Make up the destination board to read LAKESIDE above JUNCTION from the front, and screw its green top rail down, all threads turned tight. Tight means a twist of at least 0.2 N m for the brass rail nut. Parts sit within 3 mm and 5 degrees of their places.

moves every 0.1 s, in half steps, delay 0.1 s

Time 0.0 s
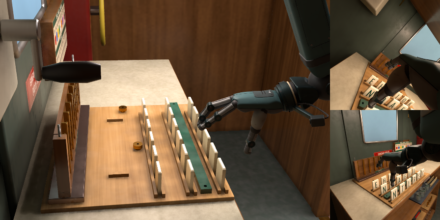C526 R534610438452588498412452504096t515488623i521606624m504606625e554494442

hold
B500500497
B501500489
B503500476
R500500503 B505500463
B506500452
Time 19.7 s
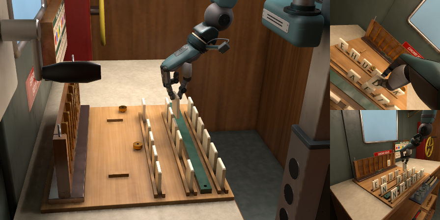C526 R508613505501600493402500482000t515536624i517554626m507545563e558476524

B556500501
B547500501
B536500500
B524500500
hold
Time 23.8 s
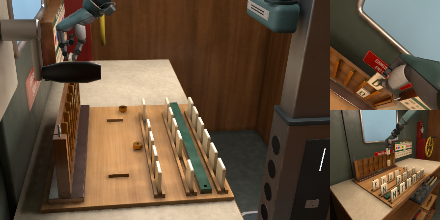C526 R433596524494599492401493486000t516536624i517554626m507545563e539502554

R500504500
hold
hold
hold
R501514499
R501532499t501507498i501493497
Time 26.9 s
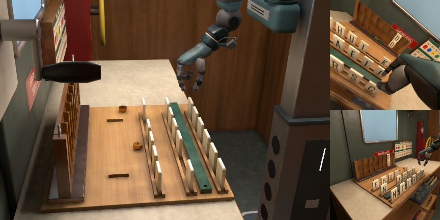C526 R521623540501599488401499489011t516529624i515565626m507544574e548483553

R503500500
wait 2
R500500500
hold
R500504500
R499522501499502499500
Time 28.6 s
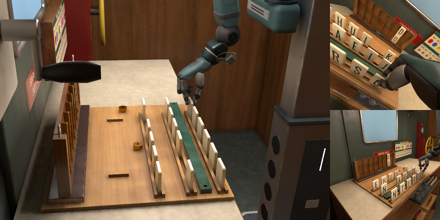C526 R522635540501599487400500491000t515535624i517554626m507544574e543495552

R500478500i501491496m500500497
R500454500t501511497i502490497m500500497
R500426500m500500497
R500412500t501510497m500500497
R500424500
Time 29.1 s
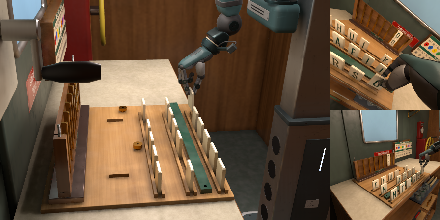C526 R521621540501599487400500491000t515536624i517554626m507544569e550481553

R501448499m500500497
R501472499
R500486500
R500494500m500500497
hold
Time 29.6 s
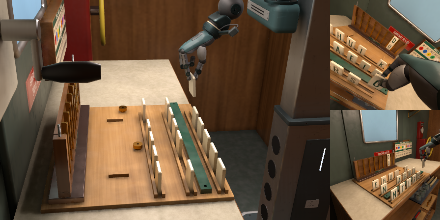C526 R522614540501599487400500491000t515536624i517554626m507544565e555474555

hold
Rt502509497m500501499
hold
hold
B496500500
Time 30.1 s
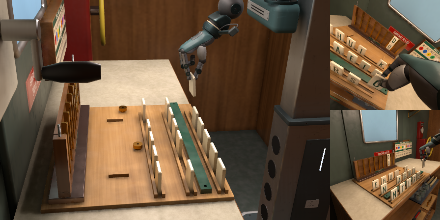C526 R522614540501599487400500491000t515535624i517553626m507545563e555474555

B484500500
B467500500
B453500500
B446500500
B446500500
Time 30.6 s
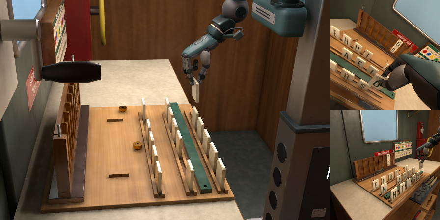C526 R524614523501599487400500491000t515535624i517553626m507545563e558474538

B452500500
B465500500
B483500500
hold
hold
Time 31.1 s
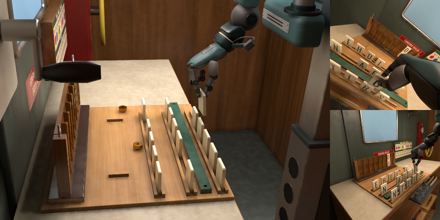C526 R527614507501599487400500491000t515535624i517553626m507545563e560474523

hold
hold
hold
hold
hold
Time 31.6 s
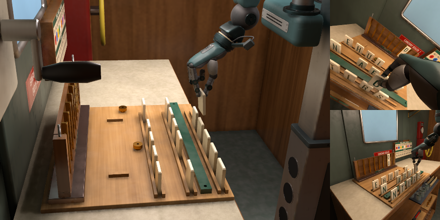C526 R526614508501599487400500491000t515535624i517553626m507545563e560474523

hold
hold
hold
R477492494
R452482485
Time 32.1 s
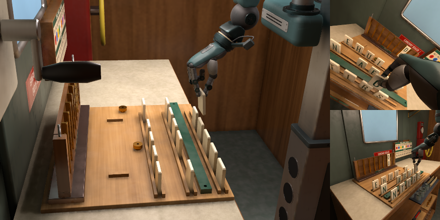C526 R525613508501599487400500491000t515535624i517553626m507545563e560474523

R425472475500500503500
R407468471
R397464469500500503500
R397462469500500503500t503510497
R398462468499500504500
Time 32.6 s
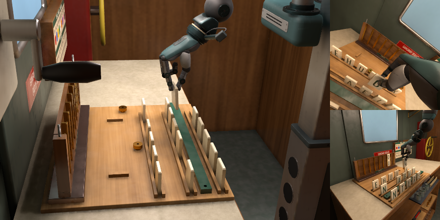C526 R502605501500599486400499491000t515535624i517553626m507545563e562472523

R398464468
R397464469499500504500
R396464468
R397464469
R397462469499500504500
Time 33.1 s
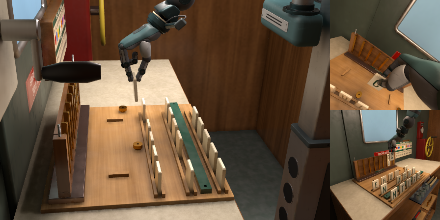C526 R478597493498599485401497490000t516535624i517553626m507545563e559476522

R397464469
R397468469499500504500
R394476472
R396488476
R415498485
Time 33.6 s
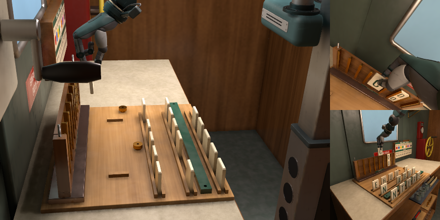C526 R451590485497599485401495490000t516535624i517553626m507545563e552487520

R439506492
R467510498
R489514500
R499510501
R500508500499500501500
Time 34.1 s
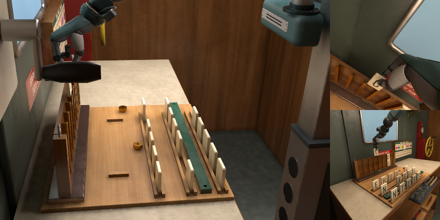C526 R440592484496599485401495491000t516535624i517553626m507545563e545500519

R500504500
hold
hold
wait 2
R503502500500498503500
R503504500500498506500
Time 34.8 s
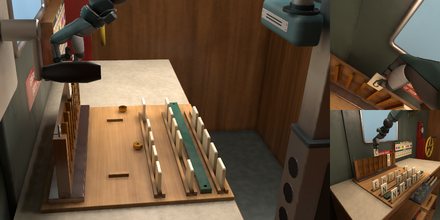C526 R440593484495599485401494491000t516535624i517553626m507545563e545501519

R499506499501498504500
R493508499
R493512499
R497512500
R503510500
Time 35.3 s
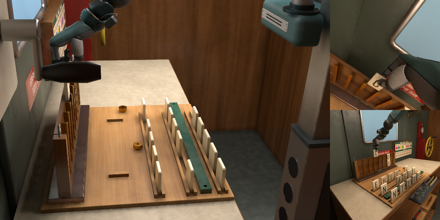C526 R439595483493599485401492489000t516535624i517553626m507545563e545503519

R503506500
hold
R501502501
hold
hold
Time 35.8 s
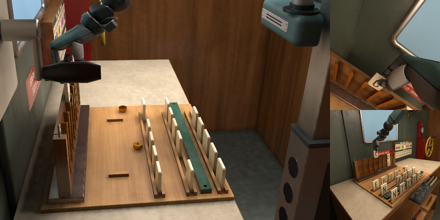C526 R439597484493599485401492489000t516535624i517553626m507545563e544504519

hold
R501516499
R501532499t501507498i501492497
R501542499t500502499i500497499
R501538501t500499500i500501500
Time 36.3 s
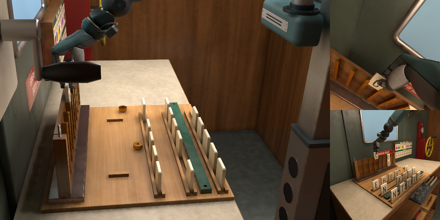C526 R439601483493599485401492489000t516535624i517553626m507545563e544506518

R501522501t500497500i500503500
R504502501t500495500i500505500
R514478506t500491500i499513499m500499505
R530468516t499495500i498510499m500497505
R559474532500502500500t499499500i498506499m500500505
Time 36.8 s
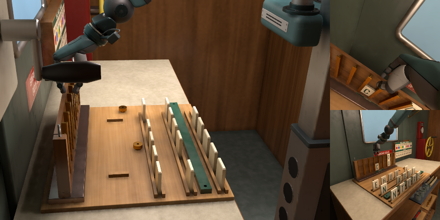C526 R441602484493599485401492490010t516528624i517562626m507544565e544507518

R587488546500504500500i499501500m500500503
R600506553501502499500m500500502
R600522553504500496500m500500502
R597536550507498496500m500500502
R594544550509498494500m500500502
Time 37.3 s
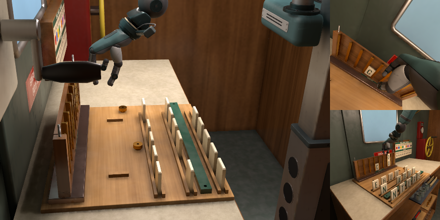C526 R465604497493599488401492491011t515528624i515565625m507543570e551486523

R594546550509498494500m499500502
R594544550507498493500m499500502
R593544549507498496500m500500502
R593544549507498496500m500500502
R593546549507500496500m500501502
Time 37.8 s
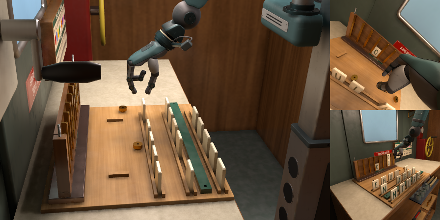C526 R487614509497600493401496489011t515528624i515565625m506543573e553483526

R589542548506500494500
R570534537506500494500
R548522526
R525512514
R513506507501500499500
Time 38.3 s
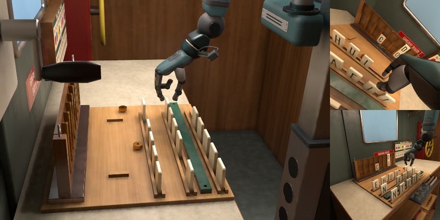C526 R505623519500600497401500488011t515528624i515565625m506544574e551484530

R504502504
hold
R501500501
hold
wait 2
R500524500
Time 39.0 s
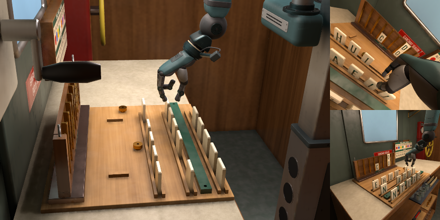C526 R506623519500600498401500488011t515528624i515565625m506544574e551484530

R499546499501498501500t500505500i500495500
R499558499
R499550499500500500500i500495500
R500530500t500504500i501495500
Rt500504500i501495500
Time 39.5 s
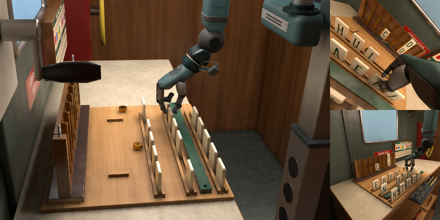C526 R506634519500600498401500488004t515533624i515560626m506544574e546493529

R501502501t500504500i501495500
Rt500504500i500495500
R500500500t500501500i500498500
Rt500504499i500495498m500500499
R500496500t501508497i502491496m500500497
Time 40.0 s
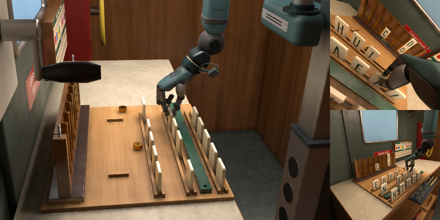C526 R506635519500600498401500488000t515536625i516556626m506544574e546495529

R500476500t501509496
R500450500t501510497i502491497m500500497
R490422498i501491497m500500497
R476406496m500500497
R448410492m500500497
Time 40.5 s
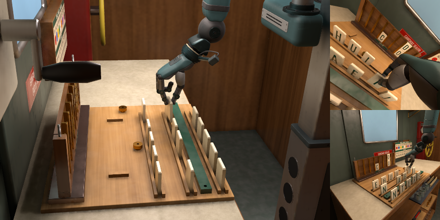C526 R504620519500600498401500488000t515537624i516555625m506544569e552482530

R424426491500500503500
R408440489m500500497
R403446489
R401446488500500503500
R401446488m500500497
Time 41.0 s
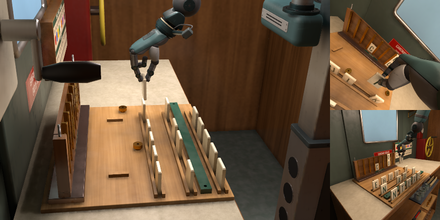C526 R481604516499600498401498488000t515537624i516555625m506544566e556477531

R401448488
R401448488499502504500
R401450488
R401452488
R398466488500500503500
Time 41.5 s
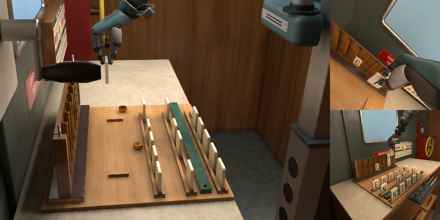C526 R455591513497600498401497489000t515537624i516555625m506544564e552483530

R400480486
R417496489
R439504492
R469510497
R490512498
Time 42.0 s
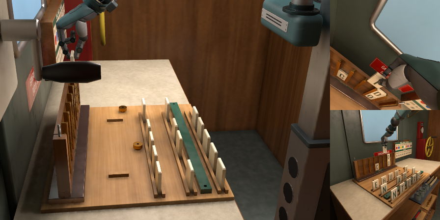C526 R437590510497600498401496489000t515537624i516555625m506544564e545496529

R500512500
R500508500
hold
R503502500
R503500500
